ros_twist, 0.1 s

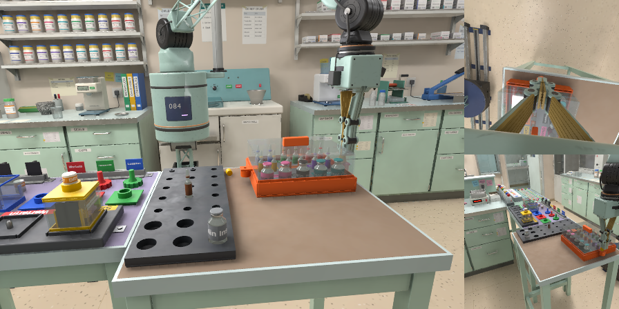R 831 516 86, 0 -1 -100, 100 -1 0, 0. Base. Camera 1572 137 306, -96 8 -29, 9 100 -3

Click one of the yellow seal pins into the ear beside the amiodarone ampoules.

twist: {linear: {x: 0.000, y: 0.000, z: 0.000}, angular: {x: 0.00, y: 0.00, z: 0.00}}
gripper: {position: 0.000}
cmd_vel: {linear: {x: 0.000, y: 0.001}, angular: {z: 0.01}}
